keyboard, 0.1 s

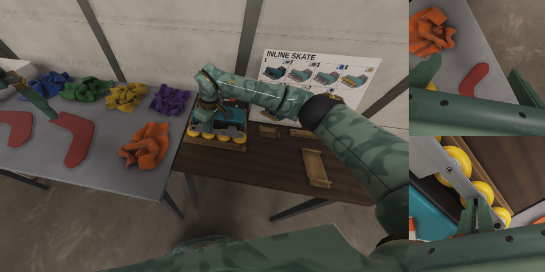R 17 437 373, 1 100 0, -57 1 -82, 6. L -366 208 183, 0 100 0, -81 0 -59, 110. Base. Camera 1316, 0 80 61, 100 0 0

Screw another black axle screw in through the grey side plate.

R> x6
